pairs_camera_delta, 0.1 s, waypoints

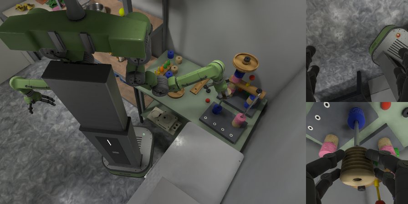R 431 -56 1138, 45 44 78, -10 -84 54, 30, tips 18 -25 145, 18 21 144, -18 34 146, -18 -34 146. L -757 30 1261, 3 54 84, 91 -36 19, 126, tips 18 74 147, 18 -74 147, -18 -74 147, -18 74 147. Base. Camera 1942, -3 -54 -84

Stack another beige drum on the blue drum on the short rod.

R: position x=+0 y=+5 z=+8 rotation rx=+0.0 ry=-0.5 rz=-0.4 grip=-1 thumb thumb_x=+0 thumb_y=+0 thumb_z=+0 index index_x=+0 index_y=+0 index_z=+0 middle middle_x=+0 middle_y=-12 middle_z=-2 ring ring_x=+0 ring_y=+13 ring_z=-3 | L: position x=+0 y=+0 z=+0 rotation rx=+0.0 ry=+0.2 rz=+0.8 | base forward=+0 left=+0 turn_left=+0.1
